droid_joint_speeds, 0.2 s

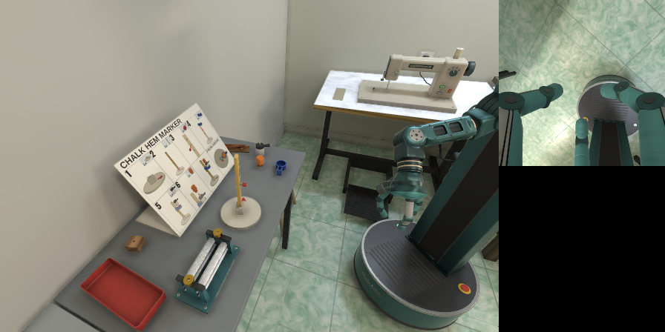R joints 11 -1 86 53 -71 102, 422 53 844, 10 23 -97, -55 -80 -24, 56, tips 0 -36 152, 31 18 152, -32 18 152. Torso joints 815. Base. Camera 982 353 1462, -23 -74 -63, -94 34 -5

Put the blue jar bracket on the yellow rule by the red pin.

[0.00, 0.00, -0.01, 0.00, 0.00, 0.00, 0.62, 0.000, 0.000, 0.000, 0.000, 0.000, 0.000, 0.000, 0.000, 0.000, 0.000, -0.005, 0.000, -0.01]
